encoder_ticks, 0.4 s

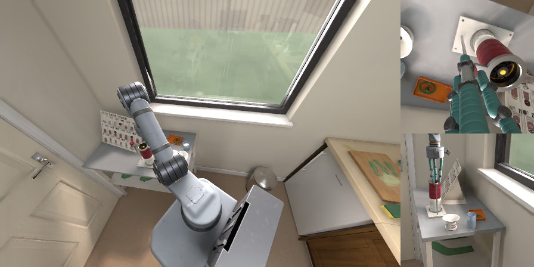R joints 7 12 44 101 -10 40 154, 586 -140 249, 0 0 -100, 5 100 0, 28. Torso joints 937. Base. Camera -13 107 989, 40 -54 -75, -80 -60 0
2125,2180,2552,3195,1934,2506,3800,28,937,0,0,2048

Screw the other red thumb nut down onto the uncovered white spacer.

2198,2079,2551,3199,1934,2506,3249,38,937,0,0,2048
